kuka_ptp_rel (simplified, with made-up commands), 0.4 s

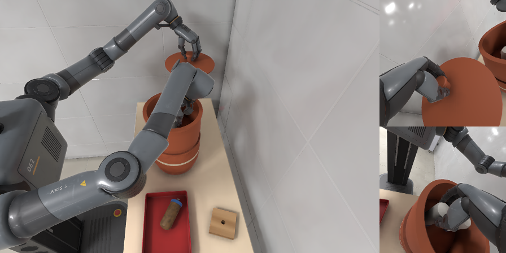R joints 95 15 -59 56 123 -98 -79, 523 129 330, 1 0 -100, -83 56 0, 39, tips 17 21 123, 26 76 125, 6 76 124, -13 40 62. L joints 58 67 -13 71 88 -88 -24, 655 427 428, 8 -6 -100, -81 58 -10, 19, tips 17 -29 123, 25 -65 125, 6 -64 124, -14 -58 121. Torso joints 550. Camera 471 -431 908, 15 66 -74, 98 -20 2

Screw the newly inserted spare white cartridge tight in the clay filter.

R: PTP_REL {A1 -2.57, A2 18.11, A3 -6.99, A4 29.51, A5 -6.78, A6 30.52, A7 42.74}
R: GRIP(24.2)
R: SET_ring({ring_x 0.0, ring_y 0.0, ring_z -1.7})
L: PTP_REL {A1 -0.18, A2 -0.03, A3 0.04, A4 -0.14, A5 0.04, A6 0.12, A7 -0.21}
L: GRIP(4.3)
SET_torso({t1 1.2})
